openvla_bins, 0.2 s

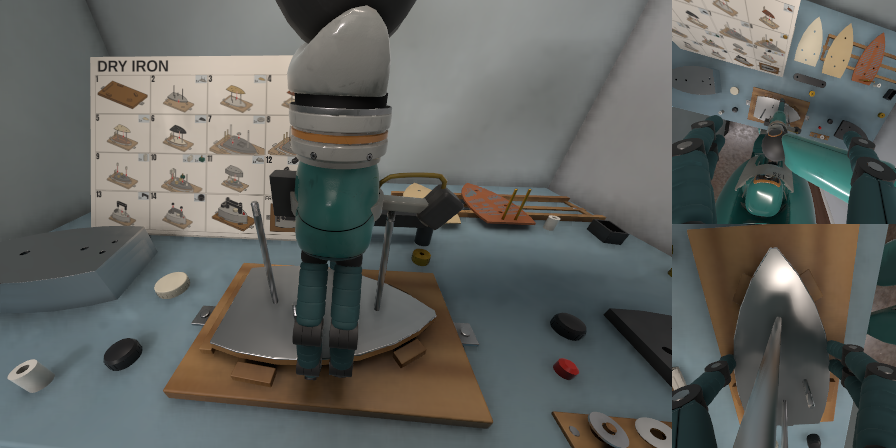R -3 80 223, -3 85 53, -8 52 -85, 98, tips 0 -61 145, 12 52 147, -12 56 147. L 3 -281 111, 0 85 53, 99 -7 12, 126, tips 0 75 145, 12 -74 147, -12 -74 147. Base. Head -8 32. Camera 225, 0 -85 -53

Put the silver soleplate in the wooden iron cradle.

128 130 129 128 128 128 169 128 128 128 128 128 128 128 128 128 128 128 128 128 128 128 255 128 128 128 128 128 128 128 128 128 128 128 128 128 128
